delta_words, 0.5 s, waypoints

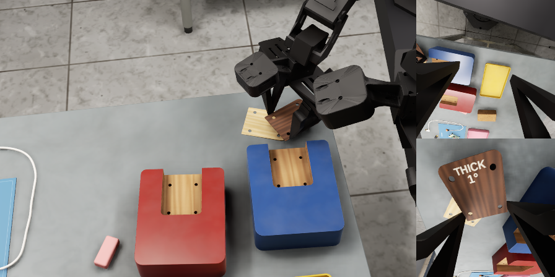R 72 778 598, -25 96 -14, 54 2 -84, 54. L 186 574 374, -1 100 -1, 1 -1 -100, 66. Camera 810, -4 81 59, 100 5 0

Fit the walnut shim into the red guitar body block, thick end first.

R left 47 up 3 away 10 cw 34 tipright 1 close 10 L right 0 tipaway 0
